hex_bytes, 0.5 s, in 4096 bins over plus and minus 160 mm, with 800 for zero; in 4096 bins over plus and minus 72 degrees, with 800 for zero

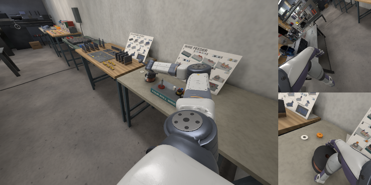R 94 474 805, -19 94 27, 57 -11 81, 96, tips 15 -18 119, 21 111 120, 4 112 121, -12 115 117, -28 112 97. L -591 -69 -114, 0 100 0, 81 0 -58, 96, tips 15 12 123, 21 -106 124, 4 -106 125, -13 -107 122, -28 -104 102. Base. Head -55 40. Camera 505, 0 64 77, 100 0 0

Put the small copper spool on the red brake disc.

7F87FB8228008008000007FF83382C8027CC8238017C98278007BF82A8007CA822800800800800800800000800800800800800800800800800800800800800800800800800800800800
